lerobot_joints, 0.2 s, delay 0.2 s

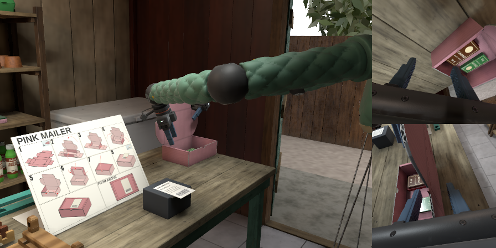R joints 66 23 -73 71 -67 53 -58, 931 73 171, 2 82 -57, 100 -5 -4, 47. L joints 76 48 -88 80 103 -81 54, 845 334 134, -21 -29 -94, 44 -88 17, 66. Torso joints 772. Base. Camera 24 1490 538, 53 -81 -23, -83 -55 2
{"right_j1.pos": 65.7, "right_j2.pos": 23.2, "right_j3.pos": -73.3, "right_j4.pos": 70.6, "right_j5.pos": -67.4, "right_j6.pos": 52.8, "right_j7.pos": -58.5, "right_grip.pos": 43, "left_j1.pos": 75.8, "left_j2.pos": 48.1, "left_j3.pos": -88.3, "left_j4.pos": 79.5, "left_j5.pos": 102.9, "left_j6.pos": -81.5, "left_j7.pos": 53.7, "left_grip.pos": 60, "t1.pos": 771.8, "forward.pos": 0.0, "left.pos": 0.0, "turn_left.pos": 0.0}

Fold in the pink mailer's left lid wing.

{"right_j1.pos": 65.7, "right_j2.pos": 23.2, "right_j3.pos": -73.3, "right_j4.pos": 70.5, "right_j5.pos": -67.3, "right_j6.pos": 52.9, "right_j7.pos": -58.5, "right_grip.pos": 43, "left_j1.pos": 74.6, "left_j2.pos": 48.5, "left_j3.pos": -85.8, "left_j4.pos": 72.0, "left_j5.pos": 113.4, "left_j6.pos": -83.5, "left_j7.pos": 59.5, "left_grip.pos": 60, "t1.pos": 771.8, "forward.pos": 0.0, "left.pos": 0.0, "turn_left.pos": 0.0}
